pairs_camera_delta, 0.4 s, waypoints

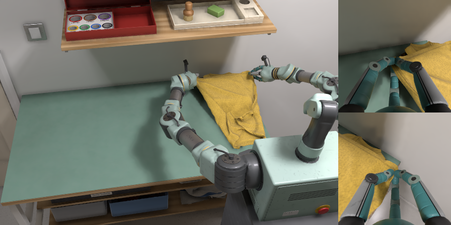R 440 -207 1830, -55 -10 83, 83 -7 55, 0, tips 0 -10 148, 5 4 148, -5 5 148. L 125 -176 1794, 33 -19 93, 78 -51 -37, 0, tips 0 6 147, 5 -3 147, -8 -6 148. Base. Camera 1993, 1 -71 -70

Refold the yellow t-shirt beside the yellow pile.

R: position x=-2 y=-5 z=-4 rotation rx=+1.0 ry=-0.2 rz=-0.5 grip=+39 thumb thumb_x=+0 thumb_y=+29 thumb_z=-20 index index_x=-32 index_y=-20 index_z=-31 middle middle_x=+33 middle_y=-21 middle_z=-31 | L: position x=+1 y=-6 z=-2 rotation rx=+0.8 ry=-0.3 rz=+1.7 grip=+38 thumb thumb_x=+0 thumb_y=-27 thumb_z=-19 index index_x=-31 index_y=+17 index_z=-29 middle middle_x=+34 middle_y=+21 middle_z=-30
